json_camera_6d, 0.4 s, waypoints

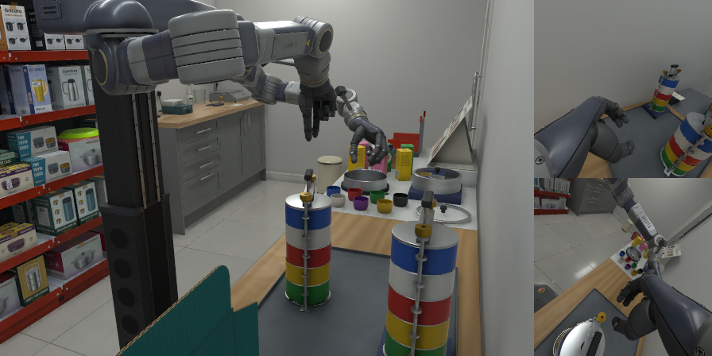R 99 -103 988, 2 96 29, 24 -28 93, 27, tips 15 26 124, 24 67 125, 6 68 125, -10 40 66, -21 39 59. L 258 -51 1156, -34 86 -38, -81 -6 58, 32, tips 15 -23 124, 23 -70 125, 6 -70 125, -10 -41 66, -21 -39 59. Base. Camera 575, -2 -96 -29
{"right": {"position": [0.099, -0.103, 0.988], "rotation": [-0.971, -0.052, 0.234, 0.239, -0.283, 0.929], "gripper": 0.027, "thumb": [0.015, 0.026, 0.124], "index": [0.024, 0.067, 0.125], "middle": [0.006, 0.068, 0.125], "ring": [-0.010, 0.040, 0.066], "little": [-0.021, 0.039, 0.059]}, "left": {"position": [0.258, -0.051, 1.156], "rotation": [-0.473, -0.510, -0.719, -0.812, -0.065, 0.580], "gripper": 0.032, "thumb": [0.015, -0.023, 0.124], "index": [0.023, -0.070, 0.125], "middle": [0.006, -0.070, 0.125], "ring": [-0.010, -0.041, 0.066], "little": [-0.021, -0.039, 0.059]}, "base": [0.000, 0.000, 0.000]}

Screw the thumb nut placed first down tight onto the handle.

{"right": {"position": [0.101, -0.087, 0.993], "rotation": [-0.976, 0.114, -0.185, -0.210, -0.266, 0.941], "gripper": 0.032, "thumb": [0.015, 0.023, 0.124], "index": [0.024, 0.070, 0.125], "middle": [0.006, 0.070, 0.125], "ring": [-0.010, 0.040, 0.066], "little": [-0.021, 0.039, 0.059]}, "left": {"position": [0.258, -0.050, 1.156], "rotation": [-0.473, -0.510, -0.719, -0.812, -0.065, 0.580], "gripper": 0.032, "thumb": [0.015, -0.024, 0.124], "index": [0.023, -0.070, 0.125], "middle": [0.006, -0.070, 0.125], "ring": [-0.010, -0.041, 0.066], "little": [-0.021, -0.039, 0.059]}, "base": [0.000, 0.000, 0.000]}
